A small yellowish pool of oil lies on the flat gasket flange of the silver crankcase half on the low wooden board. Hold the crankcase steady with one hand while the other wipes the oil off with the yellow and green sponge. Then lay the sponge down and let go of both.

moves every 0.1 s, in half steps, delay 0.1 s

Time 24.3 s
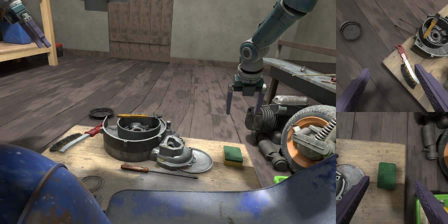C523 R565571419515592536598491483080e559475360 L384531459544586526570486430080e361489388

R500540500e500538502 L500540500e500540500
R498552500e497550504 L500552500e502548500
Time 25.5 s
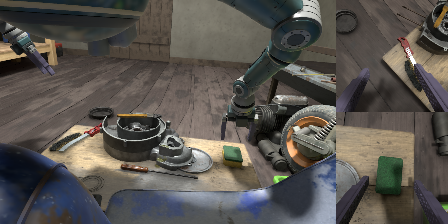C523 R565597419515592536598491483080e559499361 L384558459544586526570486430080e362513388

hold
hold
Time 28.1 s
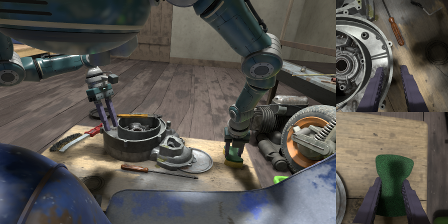C523 R567618423515592535598490485031e550517370 L456591414530594484454500411029e392536391

R496502499 L498500500
hold
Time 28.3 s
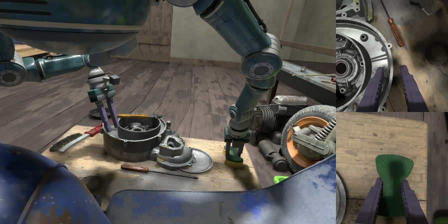C523 R567618423515592535598490485031e550517370 L456591414530594484453500412029e393537391

hold
R498502500500500502508
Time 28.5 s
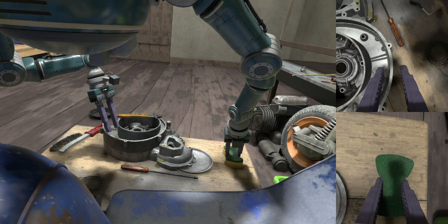C523 R567618423515592535598490485030e550517370 L456591414530594484453500412029e393537391

hold
hold
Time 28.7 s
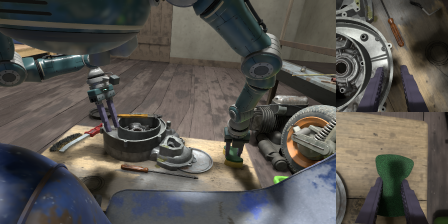C523 R567618423515592535598490485030e550517370 L456591414530594484453500412029e393537391

hold
hold
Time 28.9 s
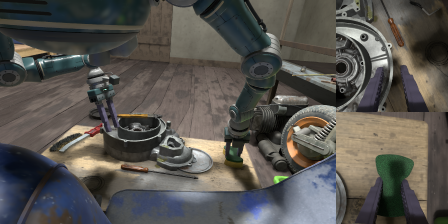C523 R567618423515592535598490485030e550517371 L456591414530594484453500411029e393537391

R496486497 L505514497498502500500
R495468495500500500505 L511530496
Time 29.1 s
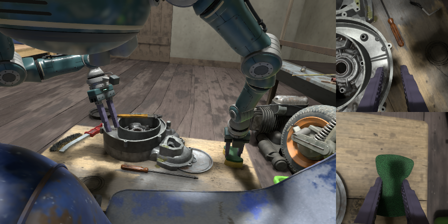C523 R567618423515592535598490485032e550517371 L456591414530594484453500411029e393537391

R494438489 L515540495
R491416484 L516542493
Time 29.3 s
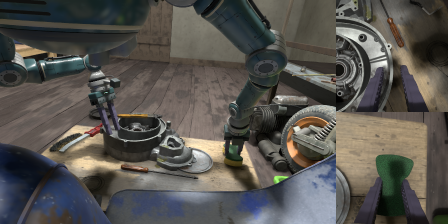C523 R566614422515592535598490485032e552515369 L457594414530594483453499412029e394537391

R469414473500504500500 L516538493
R440426461500510500507 L514536493
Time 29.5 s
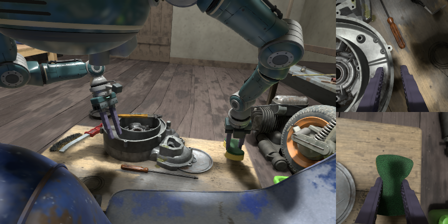C523 R565605421515592535598490485031e556509365 L459598413530594483453499412029e396538390

R414452452500516502500 L509530496
R400474449500518502500 L503528495502500500470
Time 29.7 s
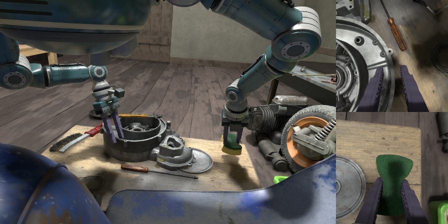C523 R559599416517592535598490481031e559504360 L460601413530594483453499412029e398538390

R394490448500520502500
R394492448498520500500 L502508498
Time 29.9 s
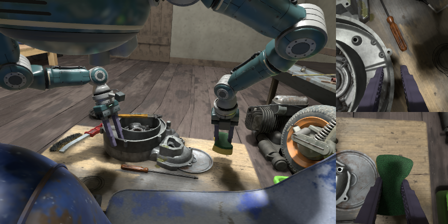C523 R552597413518592534597490477032e560503357 L460603412530594483453499412029e399538389

R397492446498520500500
R397492446498518502500
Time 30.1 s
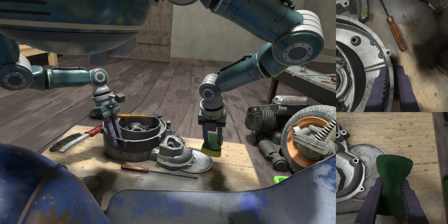C523 R539596406521593532594490469032e559506357 L461604412530594484453500412012e399538389

R400492449500518502500
R410492453498518502500
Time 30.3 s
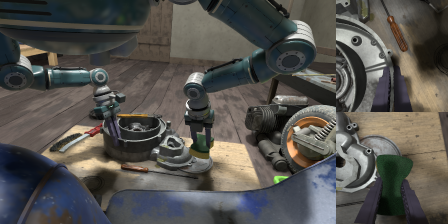C523 R529595401522593530592490463032e557510357 L461604412530594484453500412005e399538389

R428494463498514500500
R450496474498510500500
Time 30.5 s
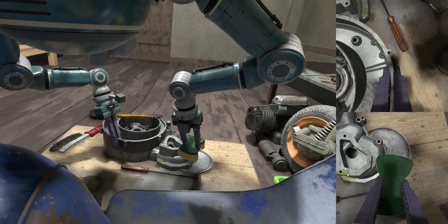C523 R521594397523593529590491458032e554515357 L461604412530594484453500412004e399538389

R475498485
R491500492
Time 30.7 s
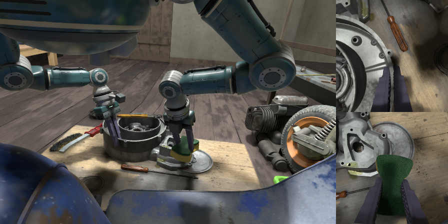C523 R517594395524593528589490456032e551519357 L461604412530594484453500412004e399539389

hold
hold
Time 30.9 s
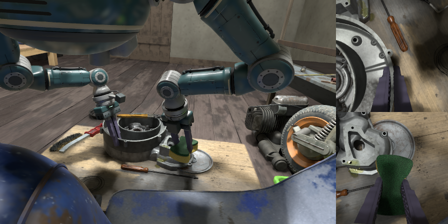C523 R516594394524593528589490455032e550520357 L461604412530594484453500412004e399538389

R489502485498502502500
R473504470498504502500
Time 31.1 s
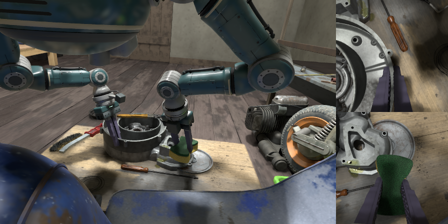C523 R516594394524593527589490455032e550520357 L461604412530594484453500412004e399538389

R446512456495506503500
R423526456495506503500
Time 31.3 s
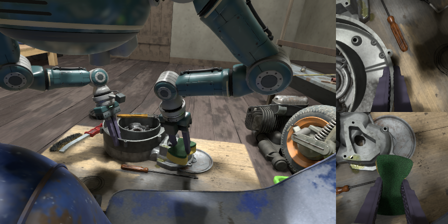C523 R513594391524594526588490454032e549521357 L461604412530594484453500412004e399538389

R411544476
R410558500500504500500
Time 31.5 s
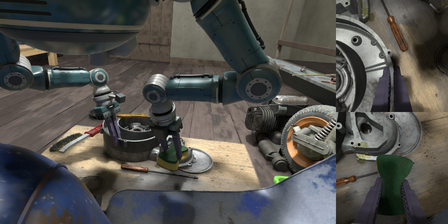C523 R506597387524594524587490452032e545526356 L461604412530594484453500412004e399538389

R433558527
R458552547
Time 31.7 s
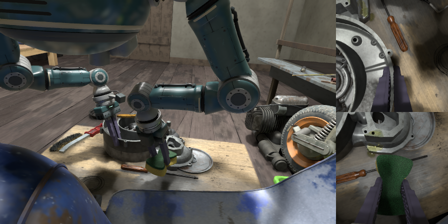C523 R497603388524594524587490451032e537532357 L461604412530594484453500412004e399539389

R489540555 L498500500498502500500
R506530550500500502500
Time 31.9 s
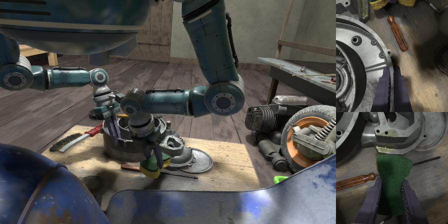C523 R494608392525594524586490451032e531535360 L461604412530594484453500412004e399539389

R511522535497500504500
R509518518493500505500
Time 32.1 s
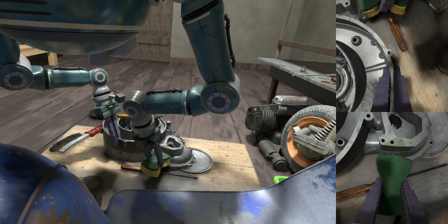C523 R495611397524594523587490451032e529536363 L461604412530594484453500412004e399538389

R505516507491500506500
R503514505489500506500
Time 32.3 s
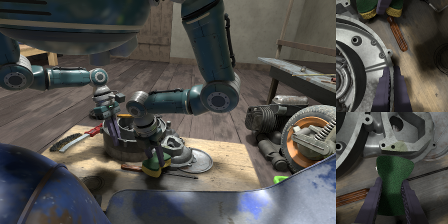C523 R495612398522595521587490451032e529535364 L461604412530594484453500412004e399538389

R503508505493500505500
R501504504
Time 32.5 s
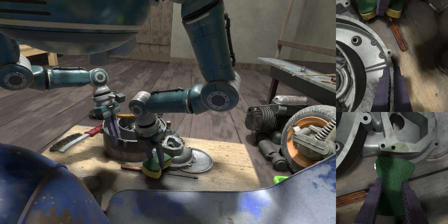C523 R496613398520596517587490451032e530535365 L461604412530594484453500412004e399538389

hold
R502502502500500500500
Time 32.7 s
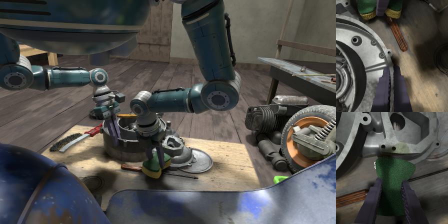C523 R496613398520597517587491452032e530535365 L461604412530594484453500412004e399538389

hold
hold
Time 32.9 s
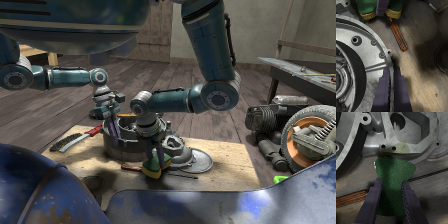C523 R496614399520597517587491451032e530535365 L461604412530594484453500412004e399538389

R495500505
R486500507
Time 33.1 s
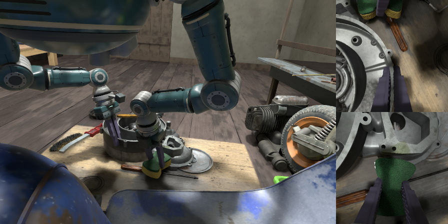C523 R496614399520597517587491451032e530535365 L461604412530594484453500412004e399538389

R480498506
R477490502
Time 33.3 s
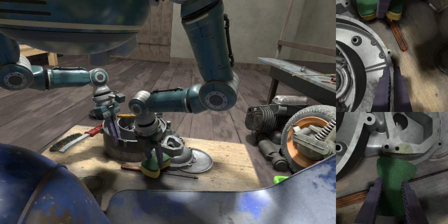C523 R494614399520597516587491451032e529535366 L461604412530594484453500412004e399538389

R483464493502500498500
R491436486
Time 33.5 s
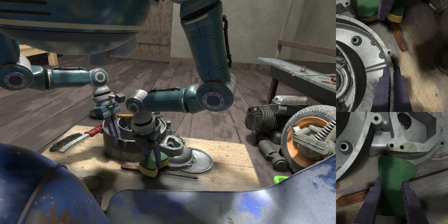C523 R492612399520597517587490451032e528536366 L461604412530594484453500412004e399538389

R504414491502500498500
R516412503503500496500
